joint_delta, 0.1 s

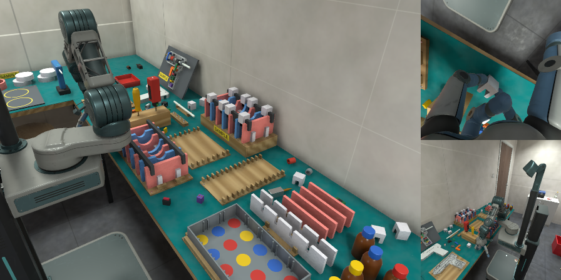R joints 18 -108 34 109 15 40 7, 288 310 28, 20 -6 -98, 29 96 0, 28, tips 0 -23 158, 127 0 135, 0 23 158, 23 0 98. Torso joints 532. Base. Camera -10 -923 699, 48 70 -53, 83 -56 1

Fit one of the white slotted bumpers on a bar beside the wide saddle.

R508498460509498522494485t500503499i499500501m500495498r500500501 B500500500
